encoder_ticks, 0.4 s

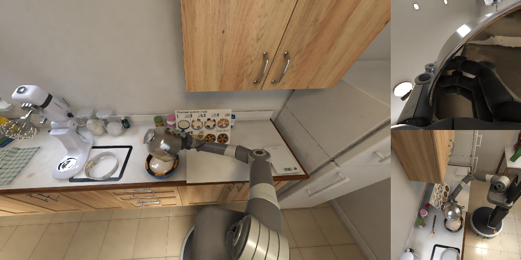R joints 20 106 69 84 12 91 18, 473 423 285, -37 68 64, -31 56 -77, 1, tips 0 -46 187, 30 -19 139, 0 -22 134, -30 -16 142. Torso joints 917. Base. Head 11 47. Camera 19 172 872, 67 13 -73, 18 -98 0
2275,3258,2829,3007,2179,3084,2258,1,0,-46,187,30,-19,139,0,-22,134,-30,-16,142,917,0,0,2048,2169,2584

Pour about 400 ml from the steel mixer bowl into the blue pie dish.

2257,3169,2789,3048,2217,2947,2301,0,0,-36,188,30,-24,135,0,-28,128,-30,-23,138,918,0,0,2048,2168,2584
